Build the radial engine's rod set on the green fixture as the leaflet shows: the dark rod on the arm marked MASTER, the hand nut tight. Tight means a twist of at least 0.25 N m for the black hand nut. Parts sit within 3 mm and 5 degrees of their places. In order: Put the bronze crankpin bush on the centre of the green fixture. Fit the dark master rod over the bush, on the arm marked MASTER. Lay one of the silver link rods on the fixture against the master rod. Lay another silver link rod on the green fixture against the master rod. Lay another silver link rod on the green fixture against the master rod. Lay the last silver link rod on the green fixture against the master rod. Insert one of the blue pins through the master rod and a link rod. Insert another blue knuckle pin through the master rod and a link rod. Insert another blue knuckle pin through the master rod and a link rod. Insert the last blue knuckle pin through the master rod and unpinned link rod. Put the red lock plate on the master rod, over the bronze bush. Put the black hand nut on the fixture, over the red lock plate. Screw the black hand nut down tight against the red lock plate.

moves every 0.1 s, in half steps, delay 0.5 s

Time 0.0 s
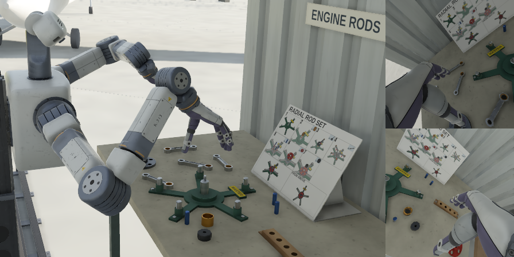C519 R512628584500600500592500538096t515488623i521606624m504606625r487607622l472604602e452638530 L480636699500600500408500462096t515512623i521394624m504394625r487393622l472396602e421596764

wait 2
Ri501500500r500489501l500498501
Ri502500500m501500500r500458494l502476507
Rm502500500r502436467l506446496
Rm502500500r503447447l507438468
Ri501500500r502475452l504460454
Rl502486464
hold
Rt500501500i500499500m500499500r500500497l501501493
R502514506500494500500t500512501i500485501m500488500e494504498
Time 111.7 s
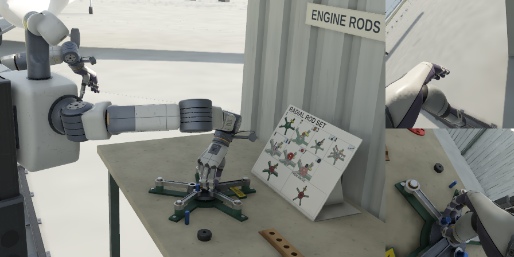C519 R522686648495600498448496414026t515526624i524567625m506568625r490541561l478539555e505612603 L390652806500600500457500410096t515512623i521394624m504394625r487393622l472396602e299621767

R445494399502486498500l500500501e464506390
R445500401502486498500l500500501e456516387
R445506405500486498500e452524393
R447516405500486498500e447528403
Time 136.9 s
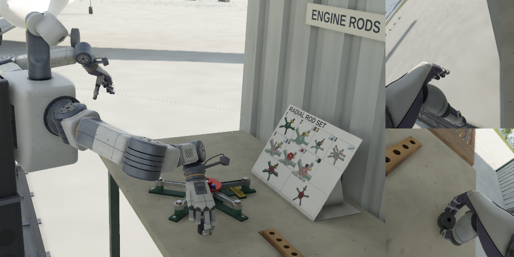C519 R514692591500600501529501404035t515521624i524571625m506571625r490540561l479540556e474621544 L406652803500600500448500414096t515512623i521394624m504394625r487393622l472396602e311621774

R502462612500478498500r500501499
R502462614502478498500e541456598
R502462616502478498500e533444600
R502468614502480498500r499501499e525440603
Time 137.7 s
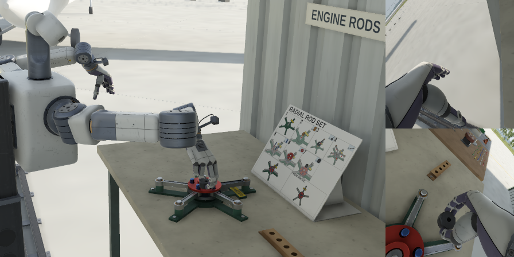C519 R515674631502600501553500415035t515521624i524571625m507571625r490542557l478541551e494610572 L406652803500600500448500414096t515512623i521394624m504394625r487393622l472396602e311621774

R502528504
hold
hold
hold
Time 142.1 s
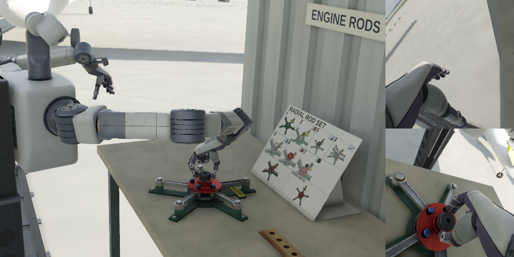C519 R515680656500600501400500503048t515515625i524578625m506578625r490540564l478539557e501613594 L406652803500600500448500414096t515512623i521394624m504394625r487393622l472396602e311621774

R502498498498374498500
R500500498500376498500e494472494
R500498500500376498500
R502498498500376500500
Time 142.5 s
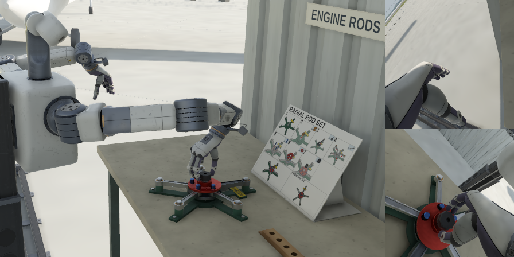C519 R515680656500600501423501436048t515516625i524578625m506578625r490540566l478539559e502611603 L406653803500600500448500414096t515512623i521394624m504394625r487393622l472396602e311621774

R502500500498376500500
R502500500500376500500e488478431
R500500500500376498500
R500498500500376500500e482514391
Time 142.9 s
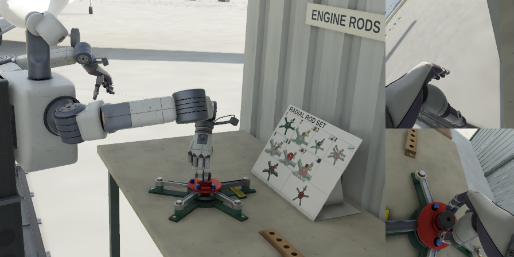C519 R515680656500600501496501400048t515516625i524578625m506578625r490540566l478539559e501606606 L406653803500600500448500414096t515512623i521394624m504394625r487393622l472396602e311621774

R500500500500376500500
R500500500500376500500t500505500i500495500m500496501e465554366
R500500498502388498500
R502500498502404498500t500505500m500496500
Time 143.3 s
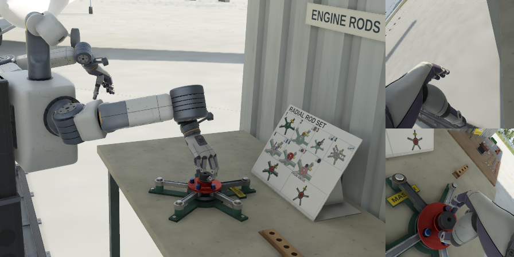C519 R515680656500600500571501429048t515516625i524578625m506578625r490540566l478539559e499601597 L406652803500600500448500414096t515512623i521394624m504394625r487393622l472396602e311621774

R504498500502440498500t499505500i500495500m500495500
Ri500501500m500494500
Rt499499500i500501500m500498500
Rt500508498i500497499m500497498r500500499
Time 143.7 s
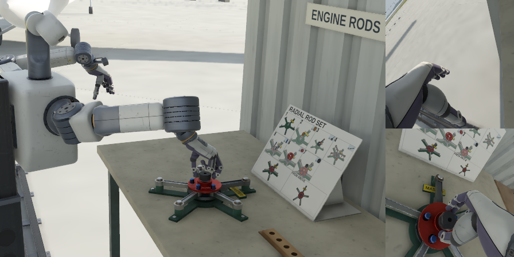C519 R515680656499600500600501504046t515516625i524577625m506578625r490540566l478539559e494605575 L406652803500600500448500414096t515512623i521394624m504394625r487393622l472396602e311621774

Rt501517496i499492499m500494497r500500497l501500497
R500500500500518500500
R500500500500550500500i499493499m500493498r500500497
R500500500500584502500m500492498r500500497l501501498
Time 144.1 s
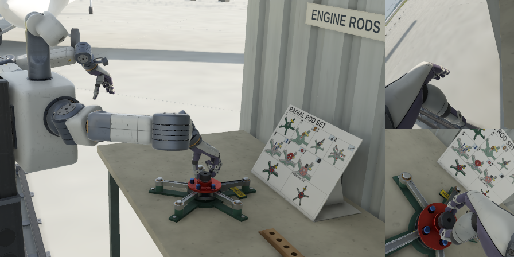C519 R515680656500600500588500548037t515521625i524572625m506573626r490540566l478539559e489610563 L406652803500600500448500414096t515512623i521394624m504394625r487393622l472396602e311621774

R500500500500606502500t501516496l501501498e543476602
R500500500500618500500i499492498r500500497l500500498
R500500500498624500500t502518495i499491498m499491497r500500497l500500498
R498500500498624500500t502521495i499490498m499490497l500500498
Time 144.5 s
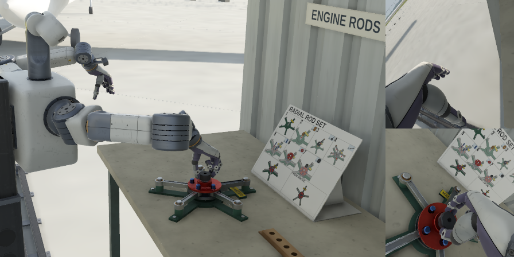C519 R515680656500600500589500545035t516522624i524571625m506573625r490540564l479539557e489610563 L406652803500600500448500414096t515512623i521394624m504394625r487393622l472396602e311621774

R498500498498624502500m499489497r500501497l500501498e517494599
R498500498500622502500l500501498e507482587
R498500498500622502500r500501498e502476578
R496500500500622500500
